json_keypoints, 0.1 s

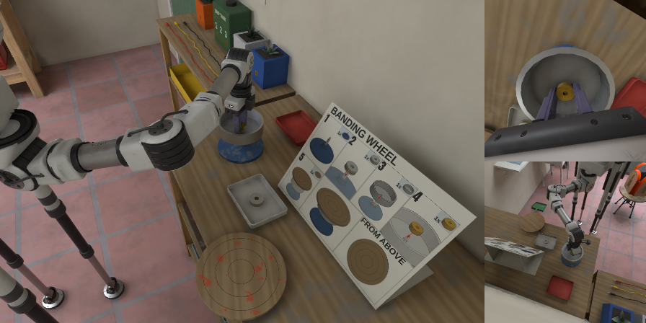R 771 240 101, 0 -1 -100, 58 82 -1, 31. Base. Camera 680 -591 766, 8 70 -71, 99 -12 0
{"arm": {"points": [771.4, 241.1, 221.0, 756.4, 219.6, 101.2, 785.6, 260.9, 100.8]}, "base": [0.0, 0.0, 0.000]}

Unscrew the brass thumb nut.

{"arm": {"points": [771.8, 241.1, 221.0, 770.7, 230.0, 101.1, 773.1, 250.2, 101.0]}, "base": [-0.1, 0.0, 0.000]}
